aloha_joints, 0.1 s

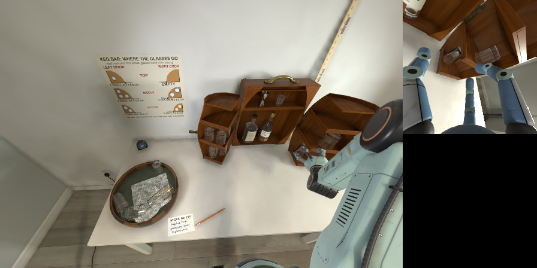R joints 42 38 126 -6 -62 70, 466 -406 224, 77 -58 -28, -45 -79 40, 68, tips 0 -84 145, 18 11 147, -18 11 146. Torso joints 306. Base. Head -3 43. Camera 53 206 784, 73 -4 -68, -5 -100 0
[0.724, 0.666, 2.197, -0.101, -1.089, 1.226, 0.48, 0.000, -0.084, 0.145, 0.018, 0.011, 0.147, -0.018, 0.011, 0.146, 0.306, 0.000, 0.000, 0.000, -0.050, 0.749]

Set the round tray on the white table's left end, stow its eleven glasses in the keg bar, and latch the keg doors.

[0.662, 0.586, 2.292, -0.123, -1.002, 1.041, 0.48, 0.000, -0.084, 0.145, 0.018, 0.011, 0.147, -0.018, 0.011, 0.146, 0.306, 0.000, 0.000, 0.000, -0.050, 0.749]
